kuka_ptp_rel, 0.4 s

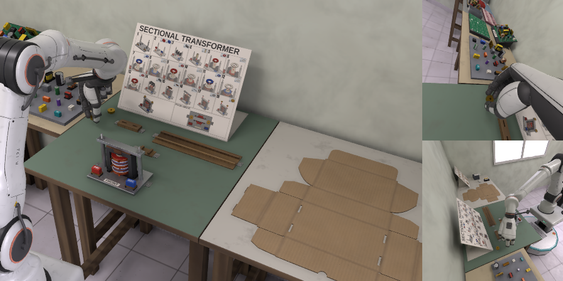R joints -3 20 98 27 50 -86, 669 145 51, 0 0 -100, 64 77 0, 15, tips 21 46 176, 34 82 178, 9 83 178, -15 60 80, -31 60 72. Torso joints 357. Base. Camera -438 -604 899, 77 24 -58, 33 -94 5

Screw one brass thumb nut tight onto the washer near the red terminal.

PTP_REL {A1 5.95, A2 -4.65, A3 0.88, A4 -5.36, A5 19.08, A6 -22.10}
GRIP(0.1)
SET_ring({ring_x 0.1, ring_y 1.4, ring_z -0.7})
